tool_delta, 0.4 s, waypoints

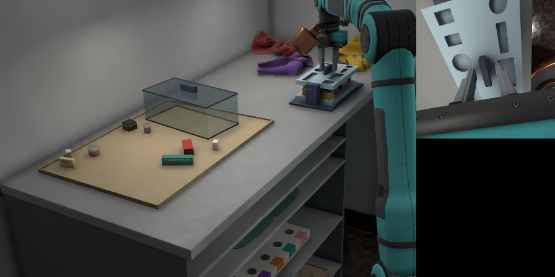R 361 633 1933, 0 100 0, 83 0 -55, 34. Base. Camera 735, -2 41 91, 100 6 0

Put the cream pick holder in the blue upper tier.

R462481458500500499530 B500500500
